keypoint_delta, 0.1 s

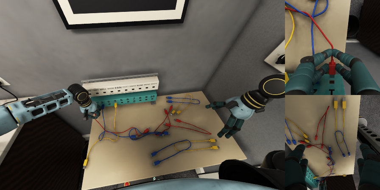R 326 428 212, -26 97 0, -2 0 -100, 112, tips 18 -66 131, 19 66 131, -19 66 131, -19 -66 131. L -296 592 328, -1 100 4, -99 0 -15, 0, tips 19 3 131, 19 -6 131, -19 -13 130, -19 12 130. Base. Camera 1449, 0 77 63, 100 0 0

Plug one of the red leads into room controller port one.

R500500500t500500500i500500500m500500500r500500500 L497498511503501500503501500t500472481i500539468m500537474r500463473 B500500500
